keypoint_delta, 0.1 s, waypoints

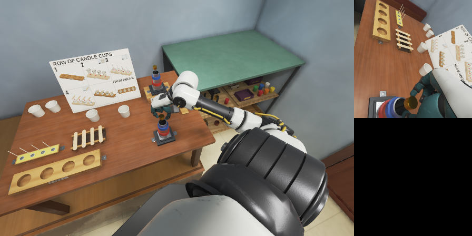R -70 543 433, 1 100 1, -97 1 23, 17, tips 15 24 124, 15 70 125, 7 43 74, -10 39 65, -22 39 59. Base. Head -45 52. Camera 721, 0 79 62, 100 0 0

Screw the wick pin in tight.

R501500502489499524506499472t500500500i500498500m500500500r500501501l500500500 B500500500 E501500
